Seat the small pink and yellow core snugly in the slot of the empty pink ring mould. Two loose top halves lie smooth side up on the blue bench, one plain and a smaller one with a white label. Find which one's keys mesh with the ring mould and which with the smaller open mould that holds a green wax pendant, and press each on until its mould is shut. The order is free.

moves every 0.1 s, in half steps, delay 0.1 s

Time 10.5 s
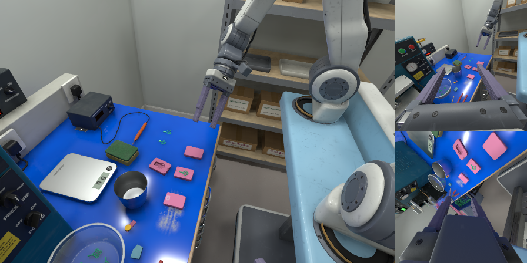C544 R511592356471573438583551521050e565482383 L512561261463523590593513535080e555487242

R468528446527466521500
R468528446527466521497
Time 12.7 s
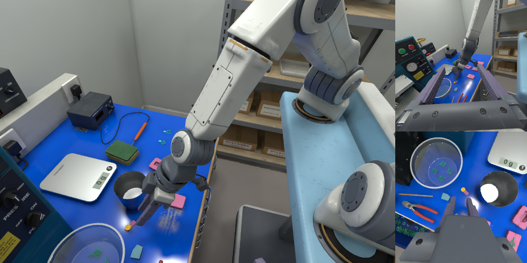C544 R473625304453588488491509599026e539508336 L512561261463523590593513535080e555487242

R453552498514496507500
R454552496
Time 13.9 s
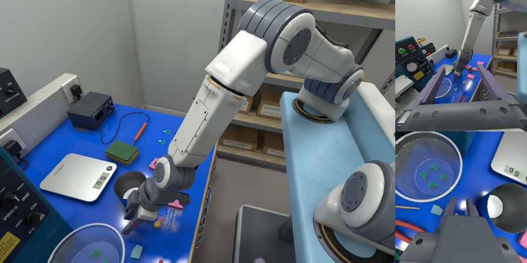C544 R464635304450586494489500599026e532521331 L512561261463523590593513535080e555487242

R538480506499530496500
R541488508501536494500
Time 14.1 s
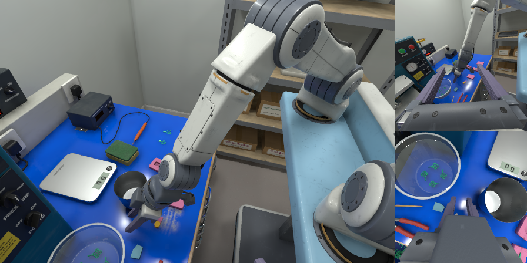C544 R466633304450587496494501600026e534519331 L512561261463523590593513535080e555487242

R543496509500540492504
R543506509500538492500
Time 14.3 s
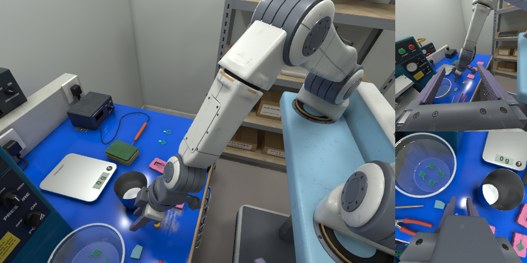C544 R469632305451587501504501600026e536517329 L512561261463523590593513535080e554487242

R541512508500538492500
R538520506501530494500
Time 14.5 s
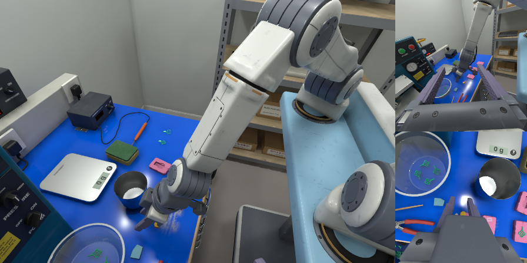C544 R474632306455589508518501598030e538517328 L512561261463523590593513535080e554487242

R534524505501520494500
R524520505
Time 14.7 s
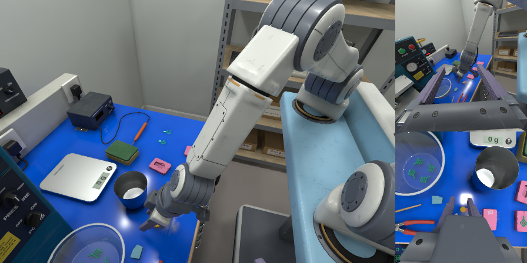C544 R476633306457589511526500597030e538517326 L512561261463523590593513535080e554487242

hold
hold
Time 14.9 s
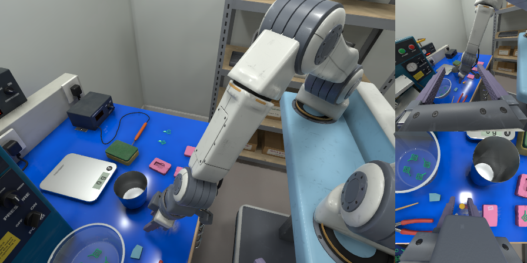C544 R479635307459590513529500596030e539518325 L512561261463523590593513535080e555487242

hold
hold
R508502500500504502500
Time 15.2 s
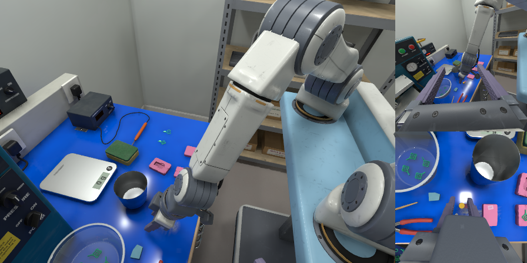C544 R479636307459590513530500596030e538518325 L512561261463523590593513535080e555487242

R516504501500508502500
R518510500
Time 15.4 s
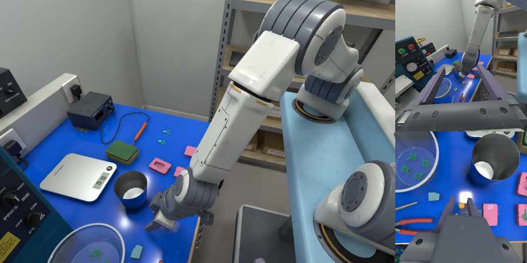C544 R480636307459590514531500595030e539518325 L512561261463523590593513535080e555487242

R513514501498506500500
R506514501
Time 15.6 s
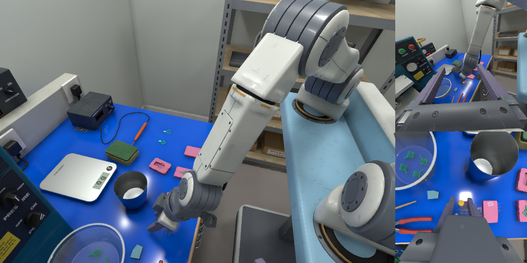C544 R481637307458590515533500595030e539518324 L512561261463523590593513535080e555487242

R502512500
R500506500500500500500
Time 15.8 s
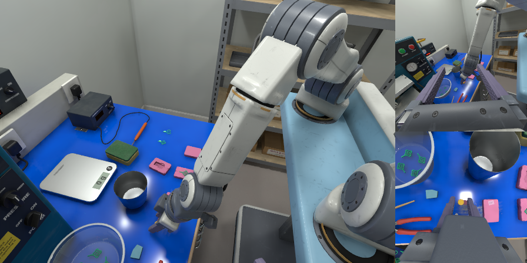C544 R482638307459590515534500594030e539519324 L512561261463523590593513535080e555487242

hold
hold
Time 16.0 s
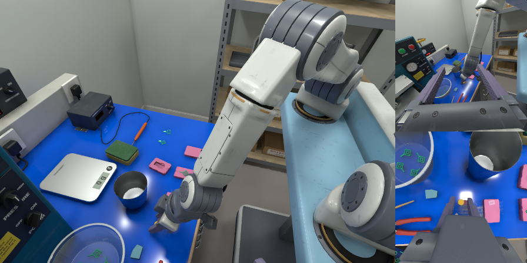C544 R482639307459590515534500594030e539520324 L512561261463523590593513535080e555487242

R500500500500500500482
hold
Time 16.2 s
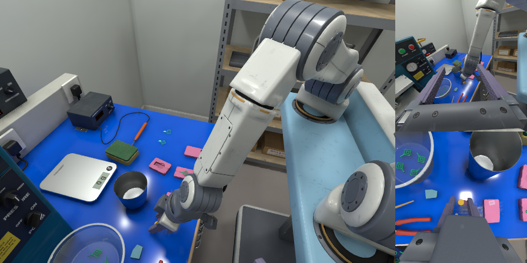C544 R482638307459590515534500594029e539520324 L512561261463523590593513535080e555487242

hold
hold
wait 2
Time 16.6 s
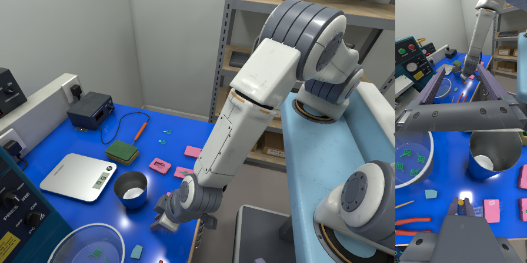C544 R482639307459590515534500594014e539520324 L512561261463523590593513535080e555487242

R500480500
R500460500
R500444500
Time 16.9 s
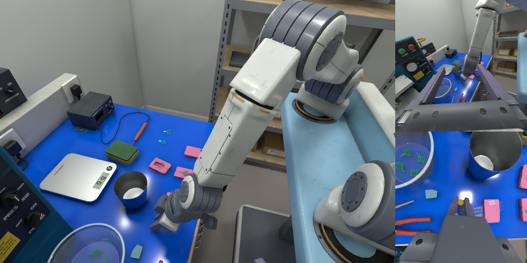C544 R482638307459590515534500594014e539519324 L512561261463523590593513535080e555487242

R500442500500498500500
R500446500500490500500
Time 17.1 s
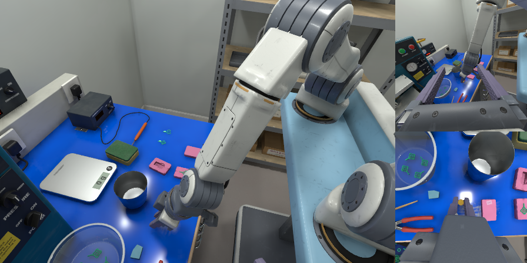C544 R482633307459590514534500594014e540516325 L512561261463523590593513535080e555487242

R500450502502480502500
R500452508502468502500
